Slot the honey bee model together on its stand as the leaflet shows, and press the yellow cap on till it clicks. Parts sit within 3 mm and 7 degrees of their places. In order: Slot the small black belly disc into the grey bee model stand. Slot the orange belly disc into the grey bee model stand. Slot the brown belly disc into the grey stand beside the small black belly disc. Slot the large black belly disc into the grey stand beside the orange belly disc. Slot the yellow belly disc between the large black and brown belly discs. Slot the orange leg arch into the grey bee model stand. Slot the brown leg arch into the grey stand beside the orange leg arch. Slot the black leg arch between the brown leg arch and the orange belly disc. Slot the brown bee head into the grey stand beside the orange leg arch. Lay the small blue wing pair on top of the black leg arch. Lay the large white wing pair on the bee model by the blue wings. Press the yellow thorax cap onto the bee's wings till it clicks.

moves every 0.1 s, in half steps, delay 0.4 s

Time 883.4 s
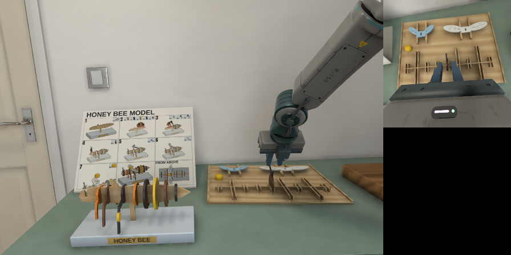C510 R559564426506579561600500491022e578463324

R500522500
hold
hold
hold
R500500500500500500478
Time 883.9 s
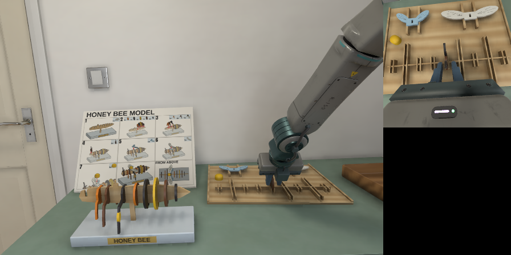C510 R559578426506579561600500491022e575471331

hold
hold
hold
R500488500
R500466500
R497438499
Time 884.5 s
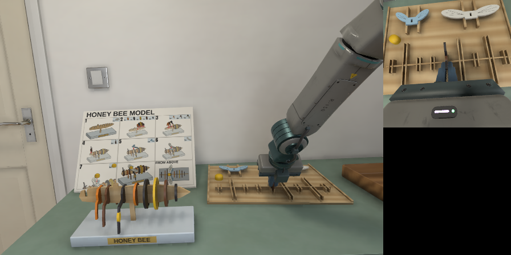C510 R559579426506579561600500491004e575471332

R495416498
R483404493
R468402488
R447410483
R428426477498498501500
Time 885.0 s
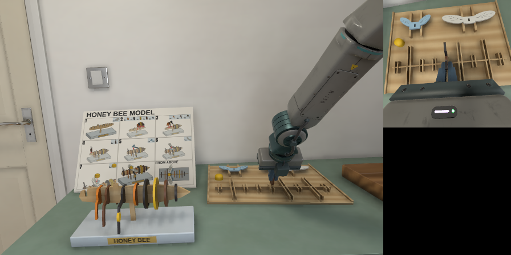C510 R559572426506579561600499491004e575467329

R411446472
R401464468500498500500
R395480468
R394490466500498500500
R394498466
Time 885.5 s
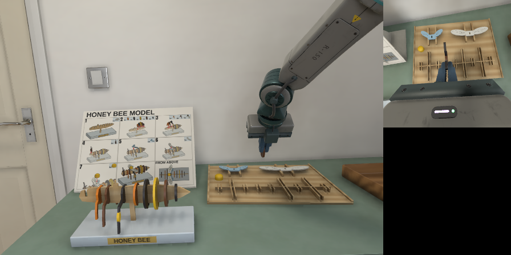C510 R548548423506579561600499491004e575457318

R394500466500498500500
R394500466
R396500465501498502500
R396500465501496502500
R396500465
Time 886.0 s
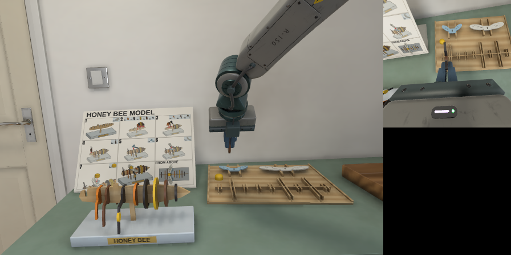C510 R521543414505579561600499493004e562454316

R394500466500498500500
R392500465500498500500
R392500465
R393502464500498500500
R396500465502496499500
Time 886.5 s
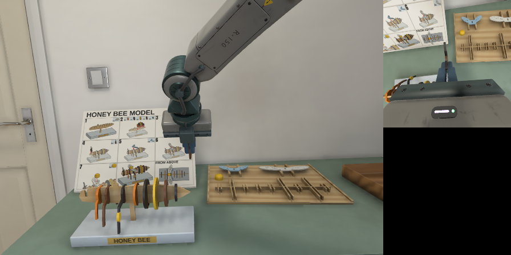C510 R493543405503579562600500495004e549456317

R396500465
R395500463500498500500
R393500464500498500500
R399506466
R408514469500498500500
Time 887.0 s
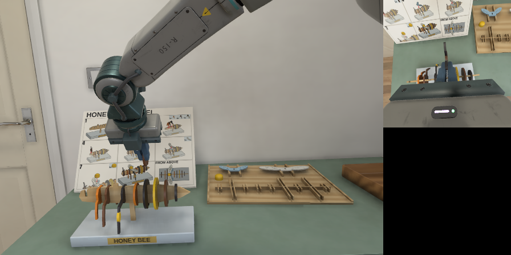C510 R465543396502579562600500497004e532463318

R431524478
R459530487501498502500
R485526495
R497512499
hold
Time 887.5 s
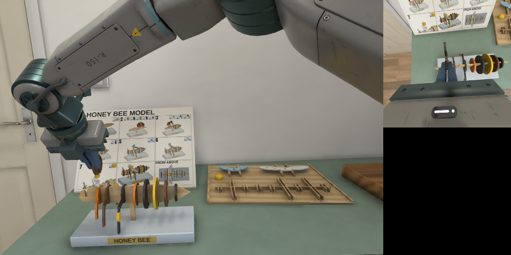C510 R437544386501579562600500498004e514474318

R500500500
hold
hold
R500500500
hold
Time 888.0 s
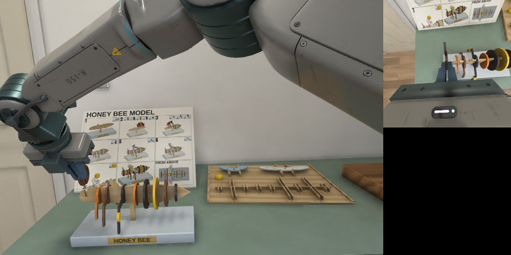C510 R432549385500578562600500499004e509478318

hold
R500510500
R501522502
R501530502
R500530500
R500528500
R500524500
R502516499
hold
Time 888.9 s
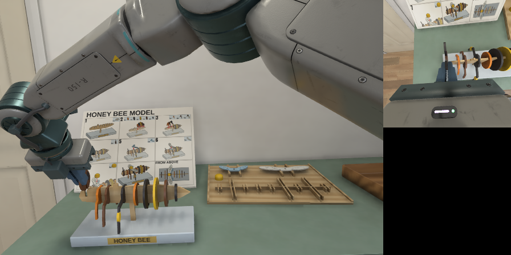C510 R432553385500579562600500499004e509480318

hold
R500498500
R500500500
R500510500
R500518500
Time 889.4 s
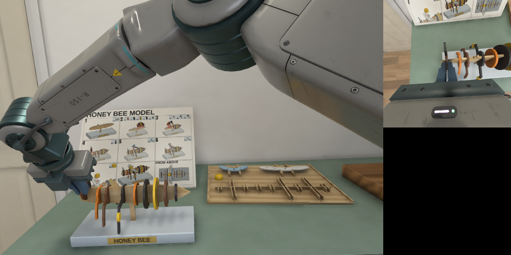C510 R432559385500578562600500499004e508482319

R500524500
R502522499502500499514
R502514499502500499509
R500506500
hold
R501494502
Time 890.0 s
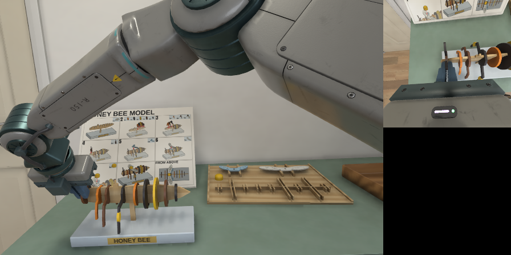C510 R432562385500579562600500499004e507483319

R501466502
R500438500
R502422499
R504424501497498499500
R530436513494488496500
